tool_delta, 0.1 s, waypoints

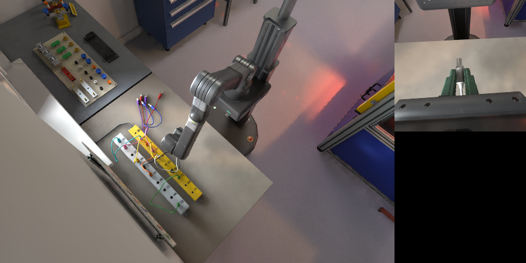R 33 1239 520, 48 71 52, 74 0 -67, 14. Base. Camera 1302, 4 92 40, 100 -5 0

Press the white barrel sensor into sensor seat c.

R493526422485459477486 B500500500
